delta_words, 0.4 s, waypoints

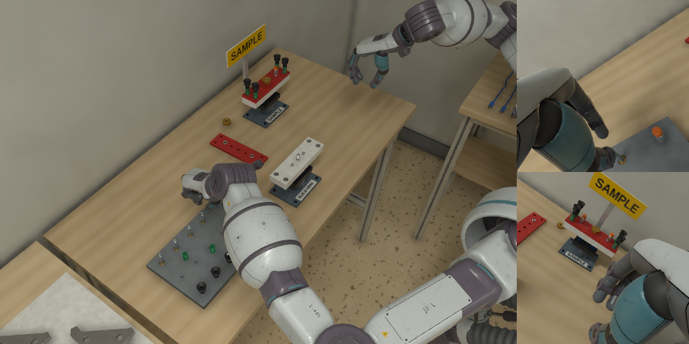R 316 883 1145, 0 100 0, -80 0 59, 28, tips 21 34 153, 34 82 155, 9 82 154. L -152 1029 795, -6 100 5, 80 8 -59, 4, tips 22 -40 152, 24 -74 154, 8 -54 93. Camera 1123, 0 75 66, 100 0 0

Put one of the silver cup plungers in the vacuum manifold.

R right 0 open 1t500500500i500500500m500500500 L left 7 down 10 near 4 tipaway 0 open 3t499502501i499496501m500501500
